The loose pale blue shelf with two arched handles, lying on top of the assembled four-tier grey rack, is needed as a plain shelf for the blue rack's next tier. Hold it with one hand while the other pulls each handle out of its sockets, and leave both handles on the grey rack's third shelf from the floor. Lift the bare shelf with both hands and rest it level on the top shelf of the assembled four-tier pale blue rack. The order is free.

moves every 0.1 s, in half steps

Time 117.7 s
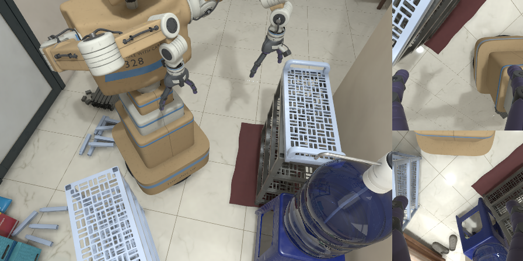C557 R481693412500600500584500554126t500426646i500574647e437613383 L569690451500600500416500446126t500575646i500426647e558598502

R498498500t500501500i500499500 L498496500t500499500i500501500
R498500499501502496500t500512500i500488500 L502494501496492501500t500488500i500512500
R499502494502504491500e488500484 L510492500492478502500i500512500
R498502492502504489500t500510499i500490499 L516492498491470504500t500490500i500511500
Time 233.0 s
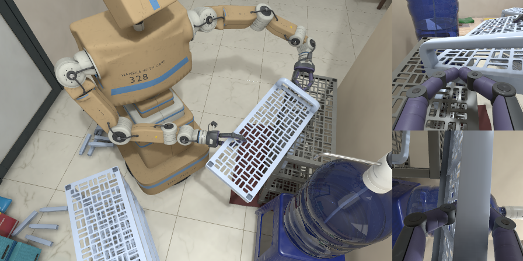C557 R544735389599499484499400500000t500504639i500516649e418727399 L617725452478524405402497522000t500508646i500495646e570680521

L509496477499506513500
L505494485499504506500
hold
L494496499
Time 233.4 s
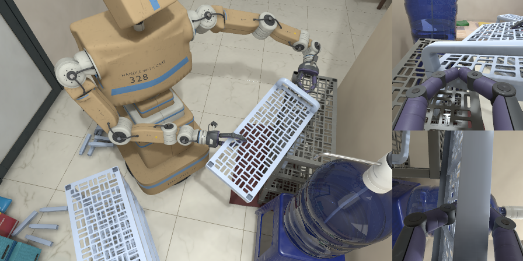C557 R544735389599499484499400500000t500504639i500516649e418727399 L619724449474522406404491525000t500508646i500495646e572683511

hold
hold
hold
hold
hold
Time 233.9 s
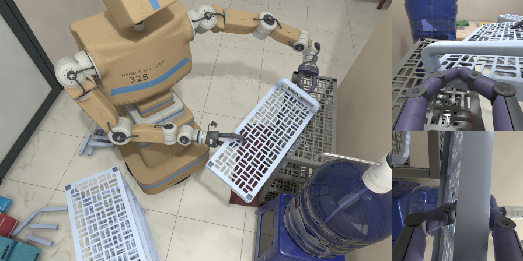C557 R544735389599499484499400500000t500504639i500516649e418727399 L619724449474522406403491525000t500508646i500495646e572683512

L492496502
hold
hold
hold
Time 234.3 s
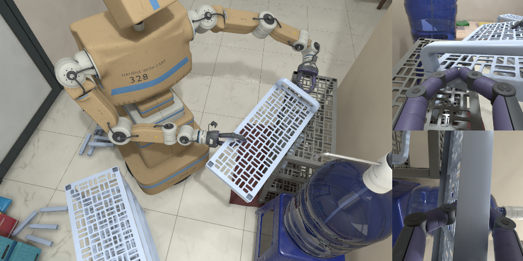C557 R544735389599499484499400500000t500504639i500516649e418727399 L619725449474522406403491525000t500508646i500495646e572683512

L488498484
L485502469
L484504465500500500500
L484504467
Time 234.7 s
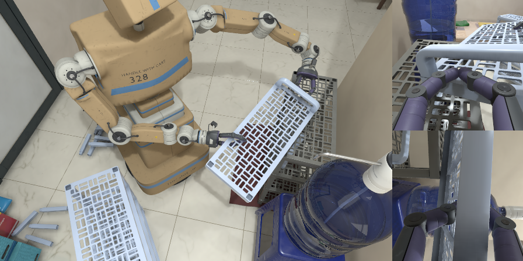C557 R544735389599499484499400500000t500504639i500516649e418727399 L617726444474522406403491525000t500508646i500495646e572683513

L484504467
L486504466
L486504466
L486504468
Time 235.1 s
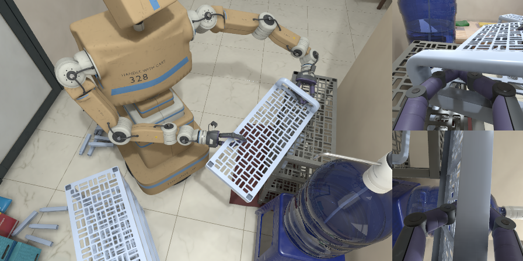C557 R544735389599499484499400500000t500504639i500516649e418727399 L615728436474522406404491525000t500508646i500495646e572684511

L490500482
hold
L496496501
hold
L496496501500500498500
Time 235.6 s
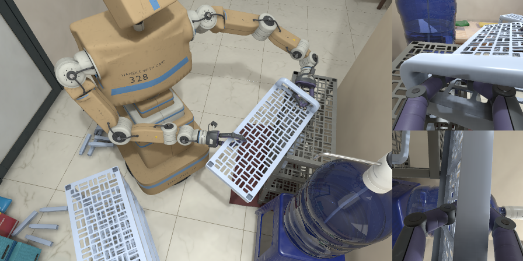C557 R544735389599499484499400500000t500504639i500516649e418727399 L614728433474522406404491525000t500508646i500495646e572684511

L496492501497502488500
L496490501493506477500
L496490501491508471500
L496492501491506469500
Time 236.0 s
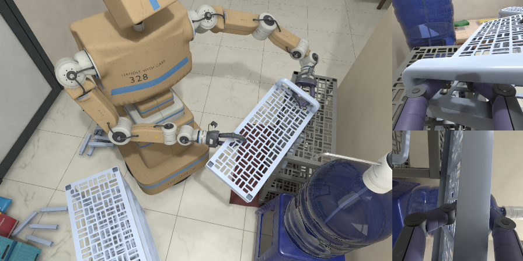C557 R544735389599499484499400500000t500504639i500516649e418727399 L614728433474522406404503528000t500508646i500495646e572684511

L496490501491506471500
L496490501491508471500
L496488501491508469500t500495497i500508496
L494490501491506469500t500491495i500513493
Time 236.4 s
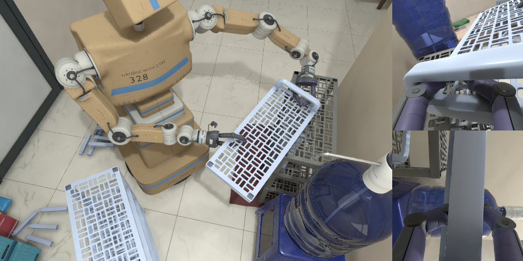C557 R544735389599499484499400500000t500503639i500517649e418727399 L614726434474522406409526532000t500508646i500495646e572683512

L494490501491506471500t500490495i500516492
L494490499491508471500t500490495i500517491
R500494502506498509500 L496492499493506477500t500490494i500517490
R500494502512498518500 L496496499496504482500
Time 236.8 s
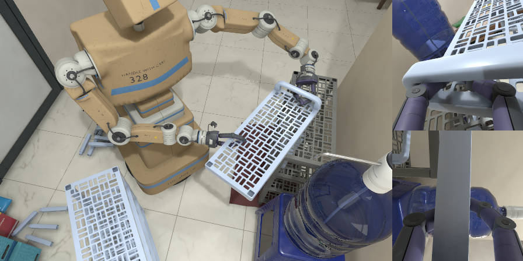C557 R543735389599499484499400499000t500502639i500517649e418727399 L614725434474522406417545533000t500507645i500496646e572683513

R500494502515498519500 L494496499497504486500t500489493i500519488
R500494502515498519500 L494496499497504488500t500488492i500520487
R500494502515498519500 L493496497495504489500t500487492i500521486
R500494502512498518500 L491496498495504489500t500483487i500527479
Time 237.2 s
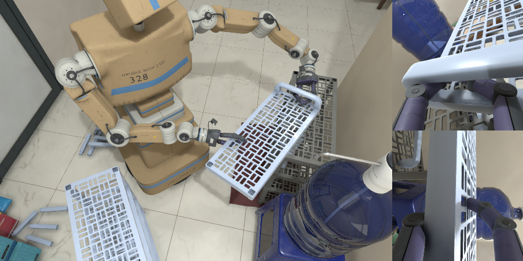C557 R543734389598513487512401488000t500501640i500518649e417726396 L615725434474522406422552534000t500507643i500496644e572683513

R500496502512498518500 L491496498495504487500t500475480i500536467
R503498503512500518500 L493494497495504487500t500476480i500535467
R502498501511500520500 L493494496494506485500t500478481i500534468
R502498501511500522500t500527476i500449471 L493494496494506483500t500478482
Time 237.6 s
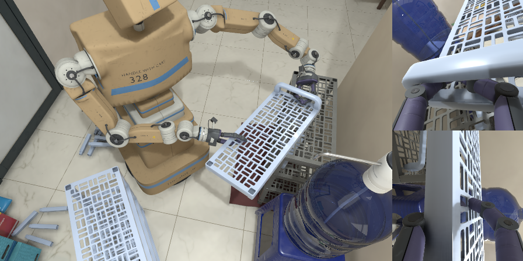C557 R543734389598518488516403484002t500502639i500520648e417726395 L615726434474523406423553535000t500506641i500497643e572683513

L491492496492504483500i500534469
Lt500478483i500533470
L493492496
hold
hold
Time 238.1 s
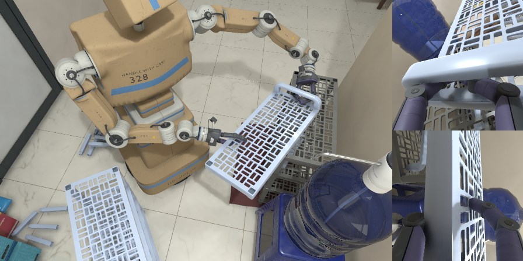C557 R543733389597520489518403483002t500502639i500521648e417726395 L614726434474524407423553535000t500506641i500497643e572682513

R505502503513502522500 L495492495490504482500
R505502503517502527500 L495492495489506478500
R504504501517502529500 L493492496488506476500
R504504501517502529500i500445469 L493490496488506476500
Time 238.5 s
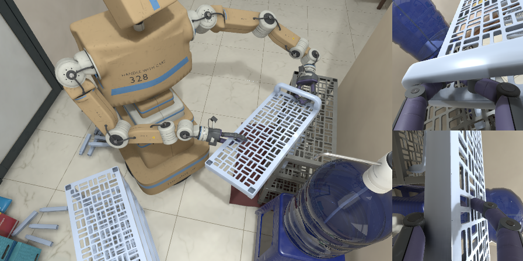C557 R543733389597522490520404481004t500503638i500524649e418725394 L614726434474525407424554536000t500506641i500497643e572682513

R504504501515502527500t500525479 L492490494486506476500
hold
Rt500524480i500442467
hold
hold
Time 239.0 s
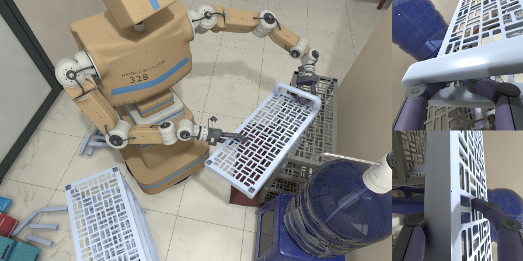C557 R543733389597524491522405480005t500504637i500525649e418725394 L614726434473525407424554536000t500506640i500497643e572682513

R507506503517502529500 L495488495486506475500
R507506503520502532500 L495488495485506473500
R505506503520502534500 L494490493483506473500
R506506501521504536500 L492490494483506471500
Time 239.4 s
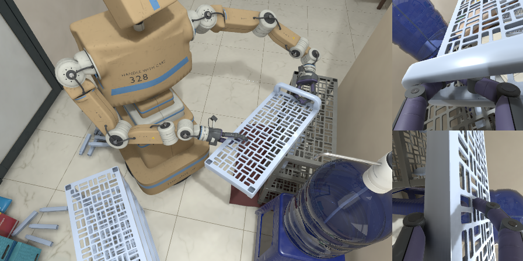C557 R543732389596527494525406477006t500505636i500528649e418724394 L614726434473525407425555537000t500506640i500497643e572682513

Rt500522483i500439466
L495494497486504476500t500480486i500531474
Rt500523481i500443466 Lt500479485i500532473
Lt500478484i500533471
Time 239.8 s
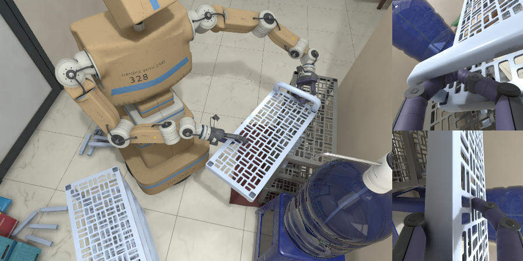C557 R543734388593536493532410471004t500505637i500525650e421723394 L615726435474524406430562535000t500506640i500497642e572682513

hold
R504502507502500510500 L492492492492502492500
R504504507494500501500 L492492492493502497500
R504504507488500494500 L492494492497500503500
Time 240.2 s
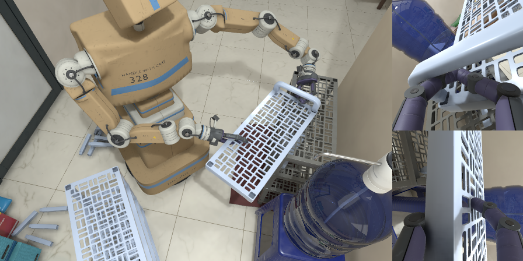C557 R543734388594534492531409472003t500505638i500524650e420724394 L615725435474524407430562536000t500506640i500497642e572682513

R504500507486500491500 L492496492497498507500t500479485i500532473
R502498510485500487500i500444464 L492494494498496509500t500484489i500527480
R502500508484500485500 L492496494500496510500t500489494i500520487
R501500506482502484500 L493496496502496510500t500495498i500513494
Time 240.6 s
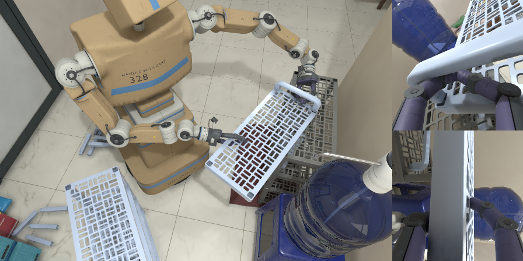C557 R543734389597520488518403484000t500504638i500521650e418726396 L614725434473523406425556535000t500506640i500497643e572683513

R501500506481502482500 L495496495502496510500t500496499i500510496
R501498506483500481500 L495496497503496512500t500496499i500508497
R501500504481500482500 L493496497503498512500t500496498
R499498504484500485500t500520483i500446465 L493496497504496516500t500497498i500507497
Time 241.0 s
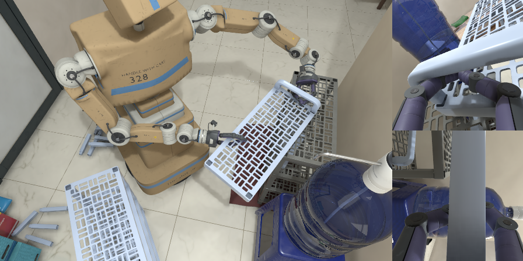C557 R543735389599503485503400497000t500507636i500520650e418727399 L614725434474523406419548534000t500508642i500496644e572683513

R499496504492500494500 L496498499505494523500
L496500499506492527500
L496502499506492527500t500498499i500504498
R498498500 L496502501509494529500t500503502i500496502
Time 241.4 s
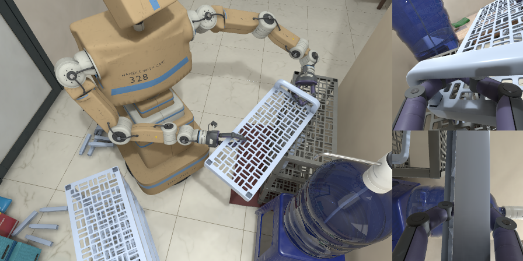C557 R544734389599499484499400500000t500505637i500519650e418727400 L614726433474522406411533532000t500509641i500497644e572683513

Rt500521484i500448466 L498500500509494529500
L496502501509492529500i500498502
L496502501509492529500t500488495i500517491
L496502501509494529500t500475486i500534475
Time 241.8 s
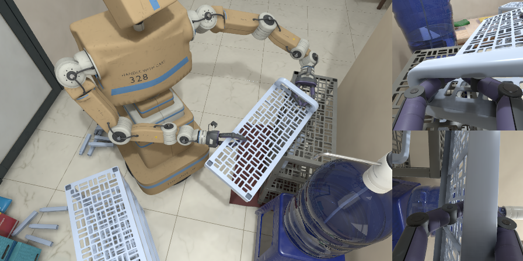C557 R544735389599499484499400500000t500508636i500520650e418727400 L614727434474522406405510529001t500511643i500494646e572684511

Ri500447464 L496500501509494529500t500471481i500538466
L498496509507494521500t500478486i500531475
L501492520t500478487i500533475
L506488536500500502500t500475484i500537470
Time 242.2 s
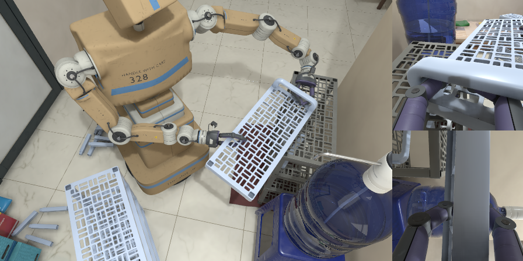C557 R544735389599499484499400500000t500506638i500519650e418727400 L615728435474522406403491525000t500506641i500497644e572684511

L509484547t500473483i500539467
L510480551500500500500t500473483i500540467
L511478555t500507504i500498503
L506480542t500506504
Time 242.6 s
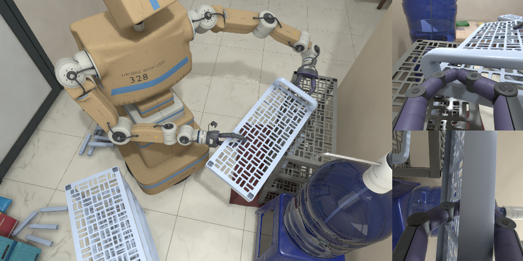C557 R544735389599499484499400500000t500506638i500519650e418727400 L617725445474522406403491525000t500505642i500496645e572682512

L499488521i500498502
Lt500501501
Lt500498501i500501500
hold
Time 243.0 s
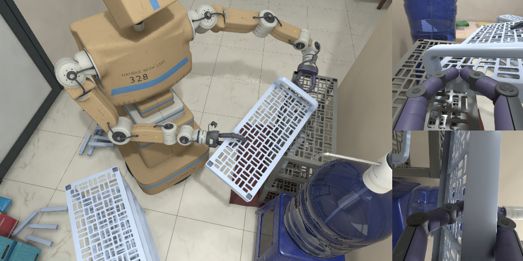C557 R544735389599499484499400500000t500507637i500519650e418727400 L618724449474522406404491525000t500511645i500494647e572682513

Lt500493496i500514493
L496494499t500480488i500531479
Lt500477485i500535474
L496496499t500484491i500526483
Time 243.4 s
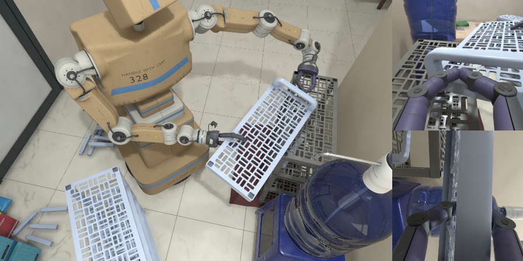C557 R544735389599499484499400500000t500505638i500518650e418727400 L618723449474522406404491525000t500508644i500497645e573682513

Lt500491495i500516491
Rt500520484i500448463 Lt500498498i500507496
Lt500502500i500500499
Lt500502500
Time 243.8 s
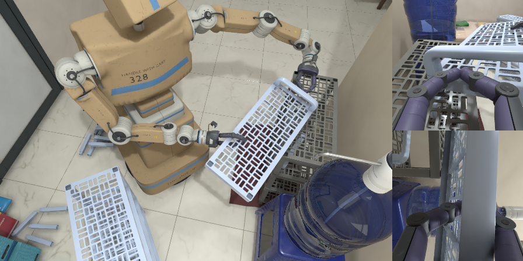C557 R544735389599499484499400500000t500507638i500519650e418727400 L619724449474522406404491525000t500510644i500497645e573682512

hold
L492494502499502494500t500501500i500499500
L489488507495504481500t500505501i500492502
Rt500518485i500447462 L488486511491508471500t500511501i500484502
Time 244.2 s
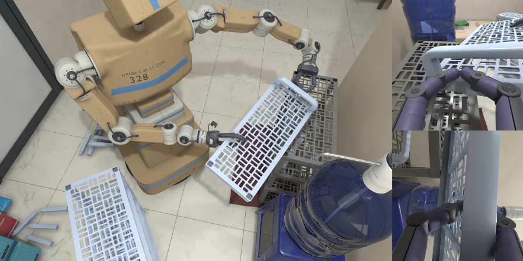C557 R544735389599499484499400500000t500507637i500519650e418727400 L618723449474522406404495526000t500512644i500495645e572681515

L487486513490510467500t500511501i500482502
L486486511490510465500i500488500
L486484511490508467500
L486486511490508467500t500500501
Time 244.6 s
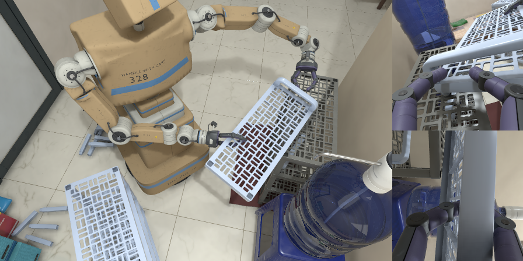C557 R544735389599499484499400500000t500506638i500519650e418727400 L616721452473523406408523532029t500523646i500478647e571679520

L486486511490510467500t500499500
Rt500518486 L488486511490510467500i500501500
L488486511490508467500i500501500
L487486513490508467500
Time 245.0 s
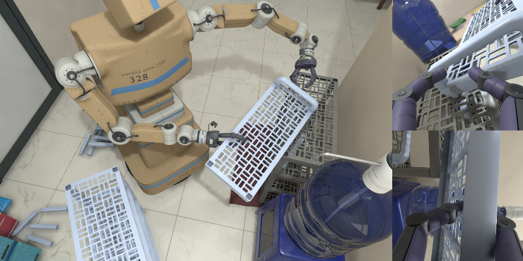C557 R544735389599499484499400500000t500506637i500518650e418727400 L615719453472523407418545536028t500522646i500478647e570677524

L485484514490510467500t500499500i500501500
L486486509490510467500
L487490507490510467500
L489492505490508467500
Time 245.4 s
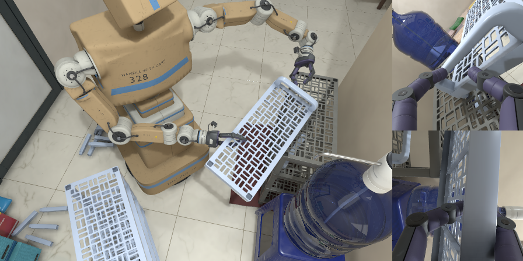C557 R544735389599499484499400500000t500506637i500518650e418727400 L613717456472524407434566537026t500522646i500479647e569675527

L490494500490508467500
L491496498491510469500
Rt500517487i500447461 L490496494490510467500
L492496494490508467500
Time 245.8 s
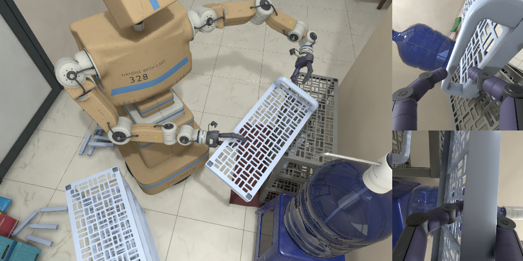C557 R544735389599499484499400500000t500506637i500518650e418727400 L612717455471524407455582536026t500521646i500479647e569675527

L493496496490508467500
L493496496490508467500
L493498496492508467500
L493498497494508473500
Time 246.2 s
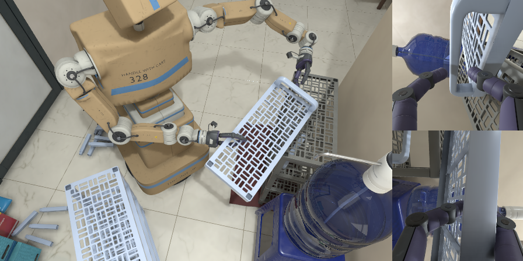C557 R544735389599499484499400500000t500506637i500518650e418727400 L612717453471526408483593531026t500521646i500479647e569674527

hold
hold
Rt500517488 L494496501
hold
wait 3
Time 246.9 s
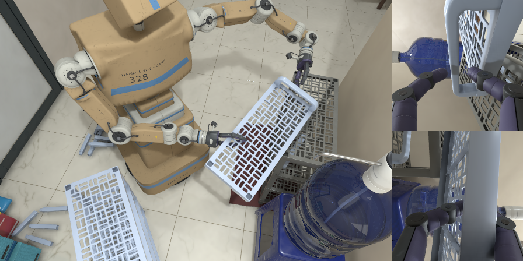C557 R544735389599499484499400500000t500506638i500518650e418727400 L612717453471526408488595530026t500521646i500479647e569674527

L493496504
hold
L495496503
Rt500516489i500447460
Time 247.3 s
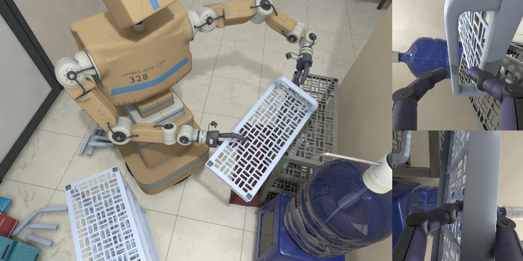C557 R544735389599499484499400500000t500506638i500518650e418727400 L611717453471526408488595530026t500521646i500479647e569674527

hold
L494496499
L492496492
L491498479502500500500
L490498474504500501500
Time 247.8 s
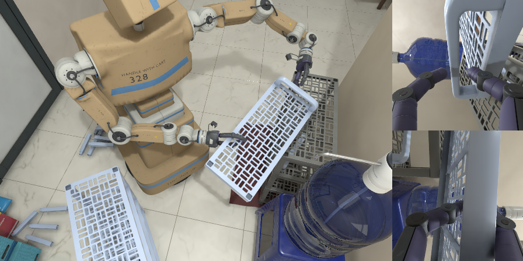C557 R544735389599499484499400500000t500506638i500518650e418727400 L611717451471526408488594531026t500521646i500479647e569674526

L490498474504500501500
L490498474504500501500
L490498476
L492498485502500500500
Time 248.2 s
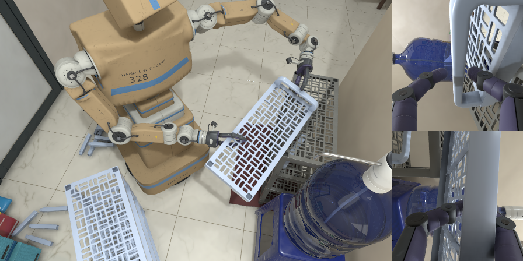C557 R544735389599499484499400500000t500506638i500518650e418727400 L610718445470528409487593533026t500521646i500479647e570673524

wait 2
L496496501
hold
Rt500515490i500447459
L498496500
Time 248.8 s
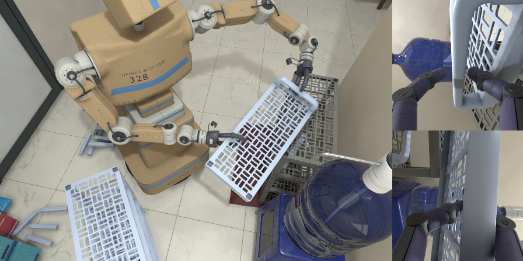C557 R544735389599499484499400500000t500506638i500518650e418727400 L609718444470529409487593534026t500521646i500479647e570672524

hold
hold
hold
Lt500496500i500505500
hold
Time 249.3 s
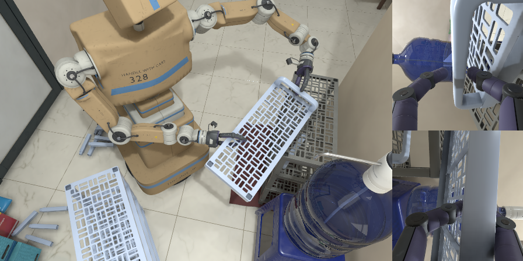C557 R544735389599499484499400500000t500506638i500518650e418727400 L610718444470529409487593534022t500519646i500481647e570672524

Lt500496500i500505500
Lt500496500i500505500
Lt500496500i500505500
Lt500496500i500505500
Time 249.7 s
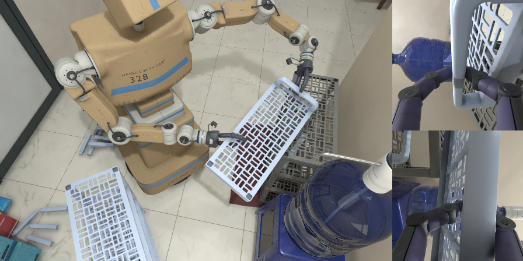C557 R544735389599499484499400500000t500506638i500518650e418727400 L610718444470529409487593534012t500515646i500486647e570672524

Lt500499500i500501500
Lt500497498i500506497
Lt500494497i500511495
Lt500493497i500511495
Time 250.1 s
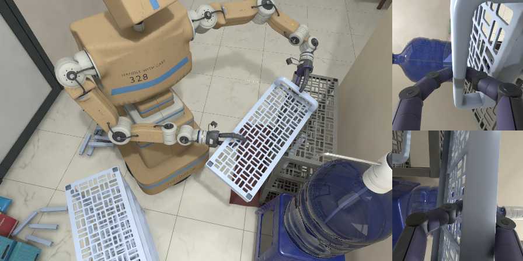C557 R544735389599499484499400500000t500506638i500518650e418727400 L610718444470529409487593534010t500515645i500488646e570672524

Rt500514491i500447458
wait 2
L498496500499500502500
L498494499497498503500
L498490499495498503500
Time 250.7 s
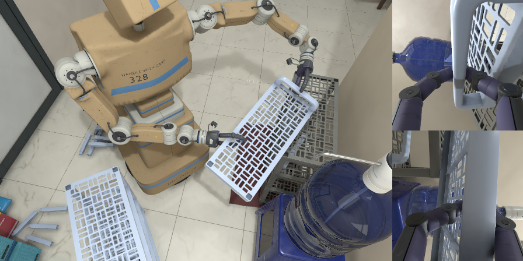C557 R544735389599499484499400500000t500506638i500518650e418727400 L610717444470527408486594532010t500514645i500488646e570673524

L498486499496500501500
L498484499
L498482499
L498484499
